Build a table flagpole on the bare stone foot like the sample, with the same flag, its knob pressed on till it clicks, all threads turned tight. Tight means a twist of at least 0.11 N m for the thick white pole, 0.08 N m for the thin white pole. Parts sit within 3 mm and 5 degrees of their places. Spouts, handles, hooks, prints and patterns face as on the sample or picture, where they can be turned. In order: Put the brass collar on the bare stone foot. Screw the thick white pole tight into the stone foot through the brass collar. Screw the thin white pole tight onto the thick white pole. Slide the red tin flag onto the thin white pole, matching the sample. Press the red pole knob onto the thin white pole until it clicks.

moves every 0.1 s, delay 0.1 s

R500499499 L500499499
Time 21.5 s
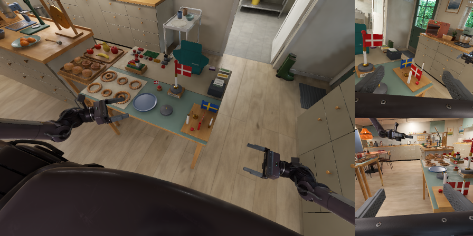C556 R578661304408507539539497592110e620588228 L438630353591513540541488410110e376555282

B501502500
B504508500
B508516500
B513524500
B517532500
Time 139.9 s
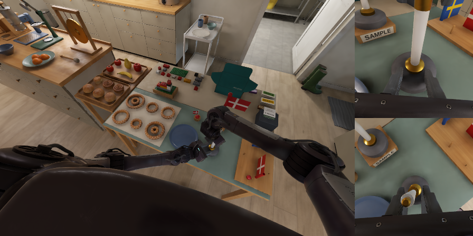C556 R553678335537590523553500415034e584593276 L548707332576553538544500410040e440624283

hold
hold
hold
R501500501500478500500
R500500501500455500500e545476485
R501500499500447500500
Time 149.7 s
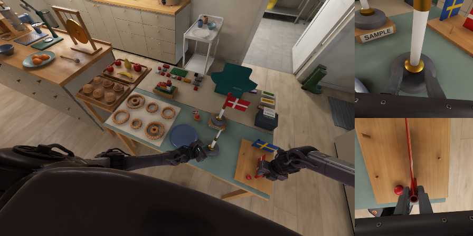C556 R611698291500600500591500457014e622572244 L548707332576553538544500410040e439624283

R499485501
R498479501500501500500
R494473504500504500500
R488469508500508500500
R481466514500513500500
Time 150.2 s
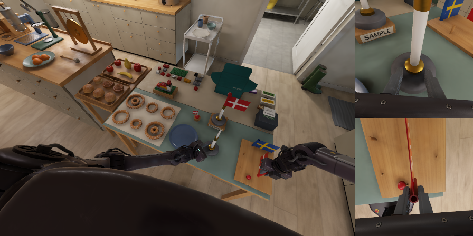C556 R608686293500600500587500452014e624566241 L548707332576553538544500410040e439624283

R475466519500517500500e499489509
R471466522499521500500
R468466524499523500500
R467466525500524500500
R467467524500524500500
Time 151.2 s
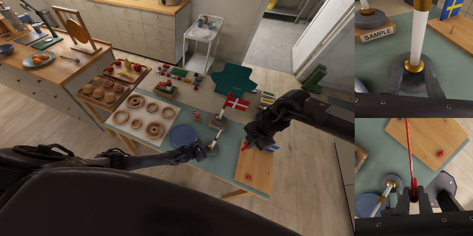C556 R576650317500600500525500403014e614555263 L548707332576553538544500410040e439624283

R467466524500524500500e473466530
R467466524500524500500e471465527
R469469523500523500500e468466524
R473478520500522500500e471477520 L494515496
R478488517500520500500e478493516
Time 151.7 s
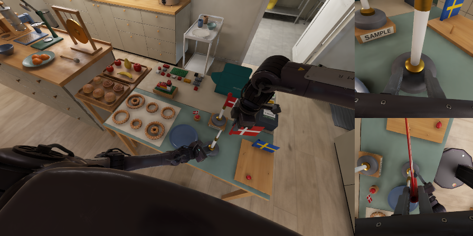C556 R559632330501600500480500402014e599537276 L548707332576553538544500410040e440624283

R485498512500516501500e486502511
R491505507500511501500
R497507503500506500500
R500506500
R501504499500501500500
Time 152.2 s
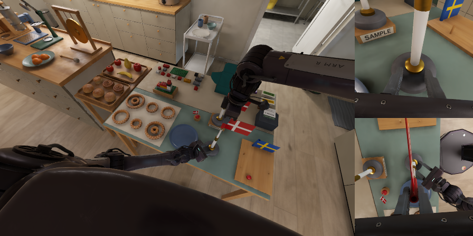C556 R553632335500600500459500409014e595538280 L548707332576552538544500410040e440624283

hold
hold
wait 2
R501500499
hold
hold
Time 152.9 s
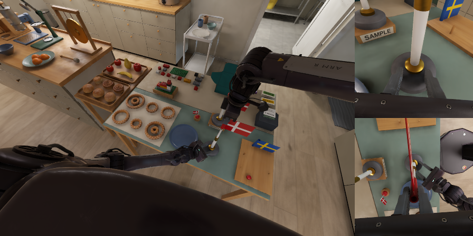C556 R553633334500600500458500409014e595539280 L548707332576552538544500410040e439624283

hold
R500501500
R500503499
R500505499
R501505500
R501505500
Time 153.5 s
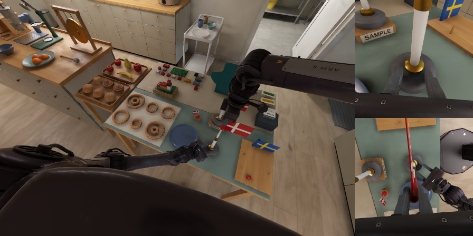C556 R553635334500600500458500409014e595540280 L548707332576552538544500410040e440624283

R500505500
R500505499
R500505499
R500505500
R500505500
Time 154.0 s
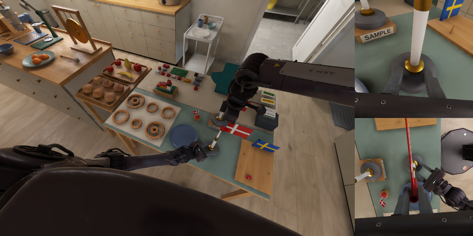C556 R553638334500600499458500409014e595541281 L548707332576552538544500410040e440624283

R500503500
hold
hold
R500505500
R501511500
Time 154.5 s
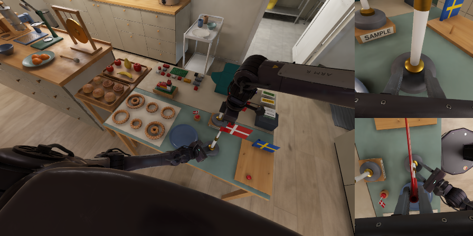C556 R553640334500600500458500409014e595542281 L548707332576552538544500410040e440624283

R501520500
R500526500
R500529499
R501529499
R500525500
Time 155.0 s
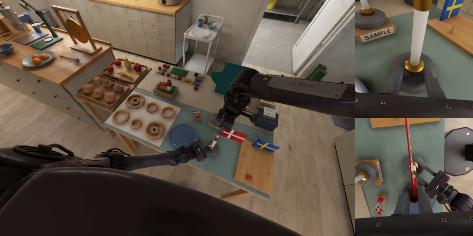C556 R553655334500600499458499409014e594550283 L548707332576552538544500410040e439624283

R500519500
R500511499e496505502
R501505499501500500518e497500502
R500502500
R500501500500500500500
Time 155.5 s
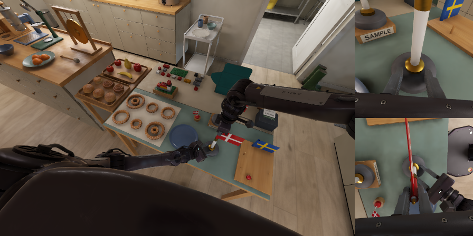C556 R553660334500600500458500409018e593554284 L548708332576552538544500410040e440624283

hold
hold
hold
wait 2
R501496499
R501492499
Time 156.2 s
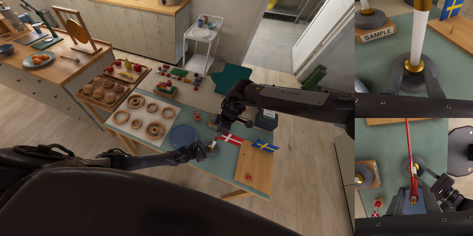C556 R553660334500600500458500409032e593553284 L548708332576552538544500410040e440624283

R501487500
R501482499500500500508
R505479494500499498500
R512481489500497496500
R520487481501495495500
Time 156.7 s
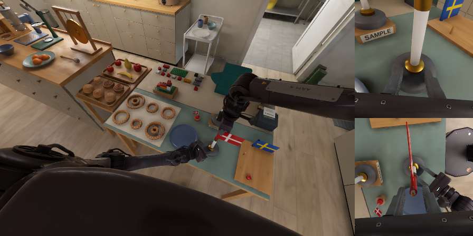C556 R555651332502600500460501409040e596548281 L548708332576552538544500410040e440624282

R528494474501494493500
R534500468501493491500e518490483
R538504465501492490500e516491483
R539505463500491489500
R539505463500492488500
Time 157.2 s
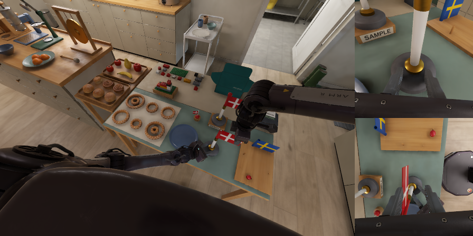C556 R572649317518598504473509404040e607541271 L548707332576552538544500410040e439624283

R539506463500492488500
R538506464499492489500
R536509466499492489500e511498485
R533513470499492488500e507504492
R525520477498492488500e505519498
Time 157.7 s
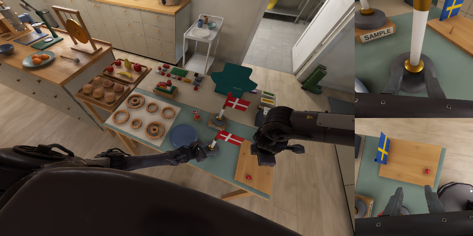C556 R593653297538592508491512401040e614542262 L548707332576552538544500410040e440624283

R518529483498492488500e498529509
R511539491498492488500e489537519
R506545497497493488500e482544525
R502549500497493488500e476550524
R501549501498493489500e474553516
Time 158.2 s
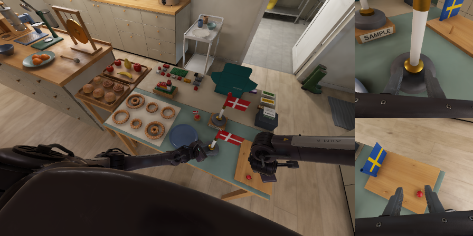C556 R601673291556582511508508401040e607564271 L548707332576552538544500410040e439624283

R501547500498494490500e477552507
R501544500497494491500e480551498
R500536500498496493500e485542493
R500526500499497495500e489530492
R500516500e495517493
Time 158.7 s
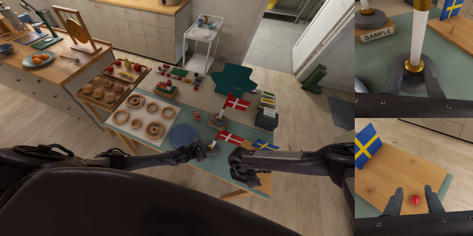C556 R601696291568572513519501402040e597588271 L548707332576552538544500410040e440624283

R500509500e499508495
R500503500500500500500e500503497
R500500500
hold
hold
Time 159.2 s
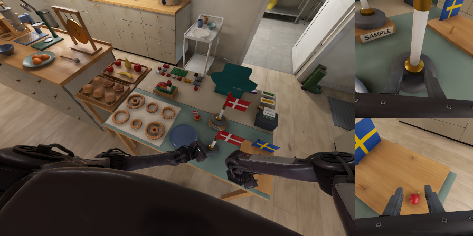C556 R602700291569571514520500402040e597591269 L548707332576552538544500410040e440624283

R500503501
R500507501e500506496
R499512500e500511493
R500516500e496511495
R500517501e495511495
